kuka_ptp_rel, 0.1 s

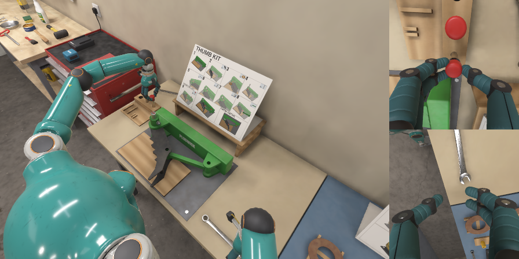R joints 97 120 -81 134 108 -84 44, 277 -401 154, 1 -1 -100, 98 -18 1, 36, tips 0 -27 146, 12 26 147, -12 27 146. L joints 97 66 -84 61 -78 88 15, 579 390 118, -1 1 -100, 100 -1 -1, 18, tips 0 19 145, 12 -16 146, -12 -15 146. Torso joints 473. Base. Camera 60 -404 900, 48 44 -75, 68 -73 0

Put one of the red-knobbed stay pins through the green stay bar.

R: GRIP(36.4)
L: PTP_REL {A1 1.03, A2 0.57, A3 0.27, A4 0.51, A5 0.14, A6 1.24, A7 0.30}
L: GRIP(2.6)
